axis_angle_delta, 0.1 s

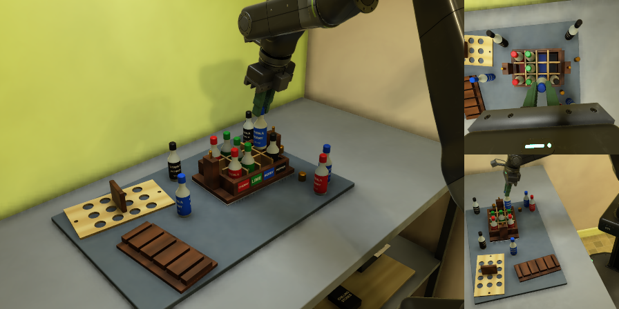R 416 -537 212, 20 -19 -96, -67 -74 0, 16. Base. Camera 396 431 621, 8 -87 -48, -100 -8 -2

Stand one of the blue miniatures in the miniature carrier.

position: -0.1 0.0 -2.1; rotation: -0.72 0.69 -0.06 0.1; gripper: 0.9
base: 0.0 0.0 0.0
